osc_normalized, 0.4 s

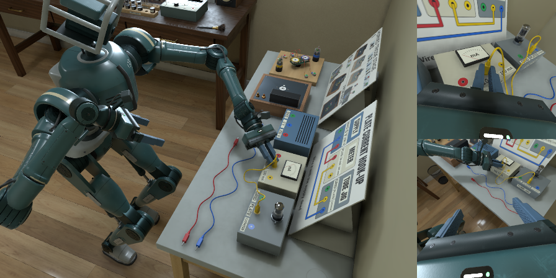R 338 -173 269, 54 56 -63, 78 -61 12, 110. L 667 31 77, 72 -59 -37, -64 -77 0, 11. Base. Camera 796 -803 964, -29 66 -69, 92 39 -2

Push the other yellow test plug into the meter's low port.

[0.000, 0.000, 0.000, 0.000, 0.000, 0.000, -1.00, 0.002, 0.005, 0.001, -0.001, 0.014, -0.002, 0.56, 0.000, 0.000, 0.000]
